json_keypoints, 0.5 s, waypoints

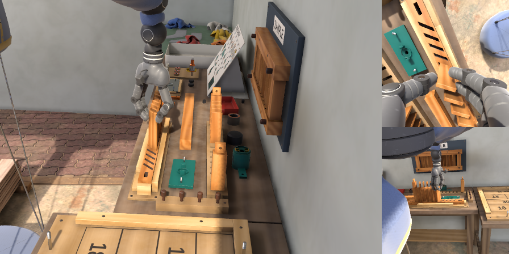R 739 -172 150, -2 2 -100, -89 45 2, 25, tips 0 -26 176, 15 15 175, -15 28 179. Base. Camera 909 -1468 698, -3 91 -41, 100 5 4
{"arm": {"points": [741.3, -174.0, 270.4, 759.5, -181.7, 149.9, 719.5, -161.4, 150.9], "thumb": [0.0, -26.1, 176.1], "index": [15.2, 14.6, 175.5], "middle": [-15.2, 27.9, 178.7]}, "base": [0.0, 0.0, 0.000]}

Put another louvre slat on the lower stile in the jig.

{"arm": {"points": [750.1, -169.5, 304.9, 775.3, -180.9, 184.2, 721.1, -153.4, 185.6], "thumb": [0.0, -32.4, 176.1], "index": [15.2, 29.1, 177.5], "middle": [-15.2, 31.6, 177.5]}, "base": [0.0, 0.3, 0.000]}
